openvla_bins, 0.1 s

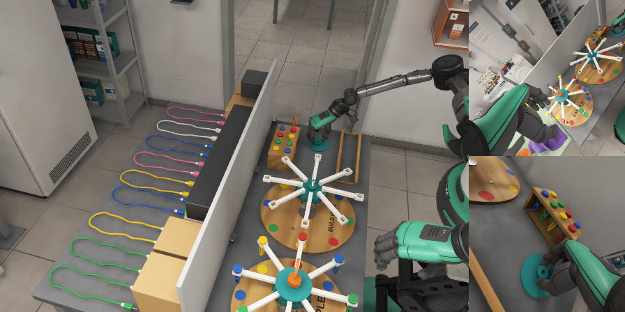R 338 -63 1544, 0 72 69, -99 10 -10, 21, tips 15 23 125, 24 61 125, 6 58 126, -10 40 66, -21 40 59. L 308 192 677, 1 73 69, 79 42 -45, 46, tips 15 -16 125, 21 -77 126, 4 -77 125, -12 -78 122, -28 -80 109. Base. Camera 1023, -1 -73 -68

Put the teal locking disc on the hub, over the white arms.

128 128 128 128 128 128 10 129 134 126 128 125 127 128 126 127 128 128 127 128 128 127 128 128 128 128 128 128 123 128 128 128 128 128 128 128 128 128 128 128 128 128 128 128 128 128 128
